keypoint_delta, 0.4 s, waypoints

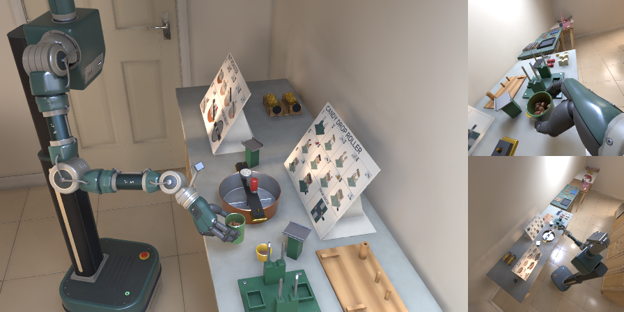R -2 930 953, 81 58 10, 12 0 -99, 50, tips 15 12 124, 23 78 125, 6 78 125, -10 42 56, -22 42 51. Base. Camera 1048, 0 58 82, 100 0 0

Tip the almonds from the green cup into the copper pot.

R508481563468500539497501578t502518498i499491499m501492498r500500500l501499501 B500500500
